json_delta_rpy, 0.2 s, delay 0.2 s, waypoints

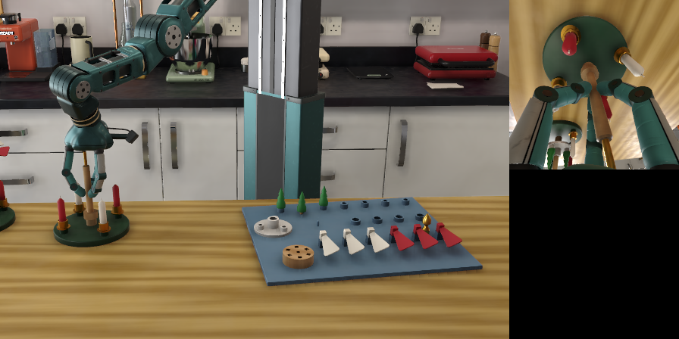R 588 65 95, 16 8 -98, 86 48 18, 9, tips 0 -13 151, 11 6 151, -11 6 151. Base. Camera 1215 1168 600, -68 -65 -35, -69 72 1

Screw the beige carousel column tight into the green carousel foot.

{"arm": {"position": {"x": 0.3, "y": 0.4, "z": 0.9}, "rotation": {"roll": 0.3, "pitch": -0.1, "yaw": -50.5}, "grip": 0.00, "thumb": {"thumb_x": 0.0, "thumb_y": 12.5, "thumb_z": -6.5}, "index": {"index_x": -14.9, "index_y": -9.0, "index_z": -9.1}, "middle": {"middle_x": 14.7, "middle_y": -8.8, "middle_z": -9.6}}, "base": {"forward": 0.5, "left": 0.0, "turn_left": 0.0}}
